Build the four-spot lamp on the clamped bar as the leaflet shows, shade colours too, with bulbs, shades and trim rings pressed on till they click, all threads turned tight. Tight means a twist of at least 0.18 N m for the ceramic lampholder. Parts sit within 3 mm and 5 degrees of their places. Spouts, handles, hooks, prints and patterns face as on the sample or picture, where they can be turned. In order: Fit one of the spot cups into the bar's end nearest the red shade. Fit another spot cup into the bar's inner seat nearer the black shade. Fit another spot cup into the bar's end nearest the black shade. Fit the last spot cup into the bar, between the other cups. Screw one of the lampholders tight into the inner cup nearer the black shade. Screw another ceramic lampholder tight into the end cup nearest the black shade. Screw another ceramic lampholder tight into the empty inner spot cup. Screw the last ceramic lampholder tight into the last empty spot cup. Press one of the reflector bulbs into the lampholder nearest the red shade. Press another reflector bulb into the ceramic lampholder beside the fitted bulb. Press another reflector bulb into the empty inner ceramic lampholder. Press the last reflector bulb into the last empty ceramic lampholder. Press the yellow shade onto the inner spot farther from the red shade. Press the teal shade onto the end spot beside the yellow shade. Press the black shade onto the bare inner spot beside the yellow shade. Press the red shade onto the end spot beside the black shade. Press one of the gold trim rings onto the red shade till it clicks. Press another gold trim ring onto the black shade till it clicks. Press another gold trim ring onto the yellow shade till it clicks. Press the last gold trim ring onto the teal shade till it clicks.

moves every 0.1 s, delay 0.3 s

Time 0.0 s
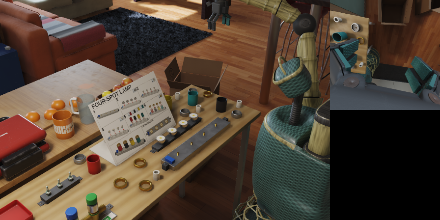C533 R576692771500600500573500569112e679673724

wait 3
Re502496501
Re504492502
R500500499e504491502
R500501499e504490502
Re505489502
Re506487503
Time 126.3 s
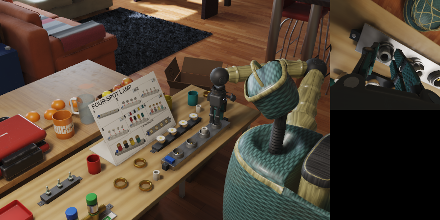C533 R563762642500600500470500405037e681709666

hold
hold
hold
hold
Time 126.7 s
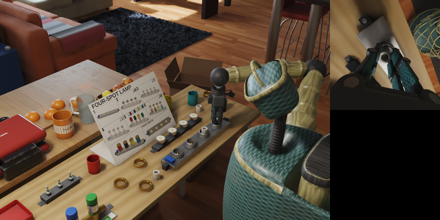C533 R563762642500600500503500400024e681710666

R500500499500522500500
R500500499500543500500
R499500499501550500500
R499500499501550500500e499498500
R499500499501550500500
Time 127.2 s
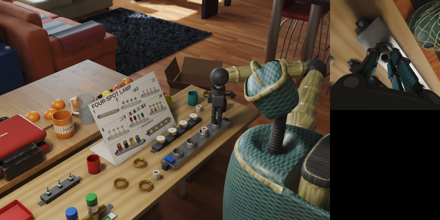C533 R563762642500600500472500404024e681709666

R500500499501551500500
R500500499501551500500
R500500499501550500500
R500500499501550500500e499499500
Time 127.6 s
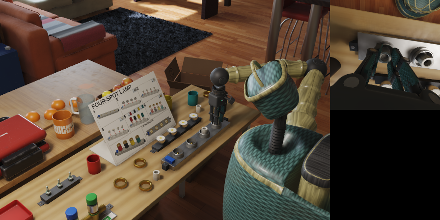C533 R563762642500600500414500450024e681708666

R500500499500551500500
R500500499500551500500
R500500499500550499500
R500500499500550500500
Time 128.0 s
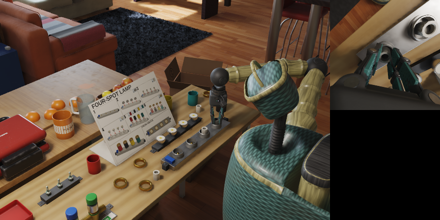C533 R563762642500600500403500523024e681707665

R500500499500551500500e499497499
R500500499500551499500
R500500499500551500500e499497499
R500500499500550500500
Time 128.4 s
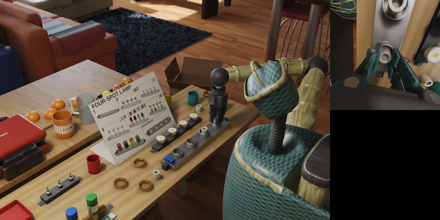C533 R563762642500600500454500589024e681705665

R500500499500550499500e499497500
R500500499500550499500
R500500499501551500500
R500500499501551500500
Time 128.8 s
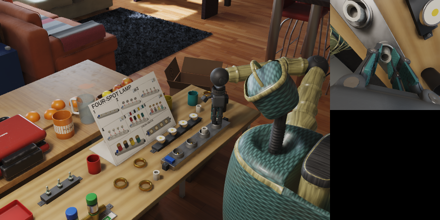C533 R563762642500600500518500598024e681704664

R500500499500551500500e499497499
R500500499500550500500
R500499499500550500500
R500499499500551499500e499495499
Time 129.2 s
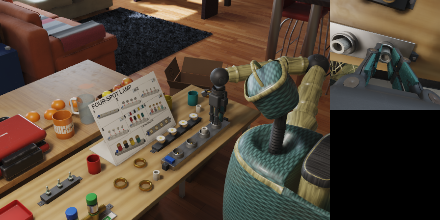C533 R563762642500600500581500559024e682702664

R500499499501551499500
R500499499501550500500
R500499499500542500500e499495498
R500499499500532499500
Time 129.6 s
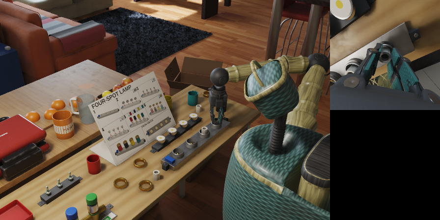C533 R563762642500600500599500487024e682700663

R500499499500520500500
R500499499500509500500
hold
hold
